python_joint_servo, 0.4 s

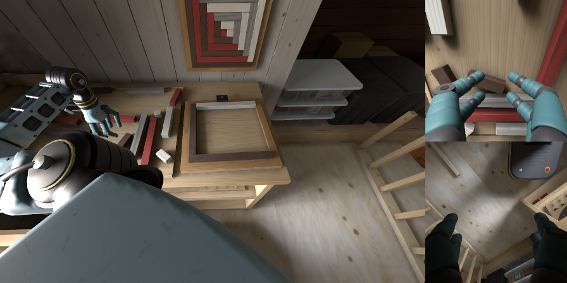R joints 117 98 -98 135 101 -106 -51, 309 -350 210, 0 0 -100, 0 100 0, 112, tips 19 -66 131, 19 66 131, -19 66 131, -19 -66 131. L joints 108 137 -103 111 -102 94 15, 163 599 85, 1 0 -100, 76 65 1, 35, tips 18 26 131, 19 -25 131, -19 -26 131, -19 25 131. Torso joints 603. Base. Head 38 55. Camera 107 45 552, 45 35 -82, 61 -79 0
right.servo_j([2.040, 1.706, -1.712, 2.352, 1.760, -1.841, -0.895])
right.gripper.move(0.112)
right.move_thumb(0.019, -0.066, 0.131)
right.move_index(0.019, 0.066, 0.131)
right.move_middle(-0.019, 0.066, 0.131)
right.move_ring(-0.019, -0.066, 0.131)
left.servo_j([1.884, 2.395, -1.792, 1.930, -1.780, 1.637, 0.263])
left.gripper.move(0.035)
left.move_thumb(0.018, 0.026, 0.131)
left.move_index(0.019, -0.025, 0.131)
left.move_middle(-0.019, -0.026, 0.131)
left.move_ring(-0.019, 0.025, 0.131)
torso.move(0.603)
base.move(0.000, 0.000, 0.000)
head.move(0.662, 0.961)

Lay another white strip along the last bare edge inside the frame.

right.servo_j([2.041, 1.705, -1.712, 2.352, 1.760, -1.842, -0.894])
left.servo_j([1.755, 2.550, -1.698, 1.729, -1.726, 1.570, -0.100])
left.move_thumb(0.018, 0.025, 0.131)
head.move(0.660, 0.960)
